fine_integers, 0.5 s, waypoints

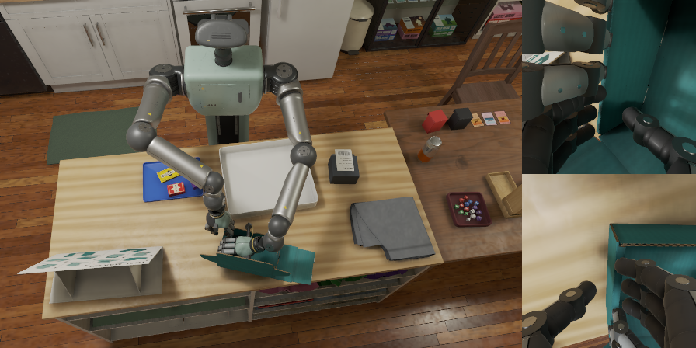R 611 -29 95, 16 6 -99, 14 99 9, 24, tips 0 -22 145, 23 15 146, 0 20 147, -23 20 147. L 685 -17 78, -7 -77 -63, 13 62 -77, 24, tips 0 23 145, 23 -12 144, 0 -19 146, -23 -21 146. Base. Camera 1189 32 1584, -49 7 -87, 6 100 4
61076,-2882,9504,2125,29775,1124,2383,0,-2181,14467,2303,1490,14625,0,1972,14688,-2303,1994,14670,68507,-1713,7774,-2297,-28184,13418,2415,0,2254,14481,2303,-1179,14364,0,-1930,14647,-2303,-2051,14650,0,0,0

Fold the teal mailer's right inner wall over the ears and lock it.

61114,-2393,8816,2152,29682,1130,2390,0,-2197,14509,2303,5064,15034,0,1927,14683,-2303,1944,14665,68576,-1899,6946,-2317,-28307,13319,2575,0,2237,14483,2303,-1870,14680,0,-2052,14670,-2303,-2087,14660,9,14,1
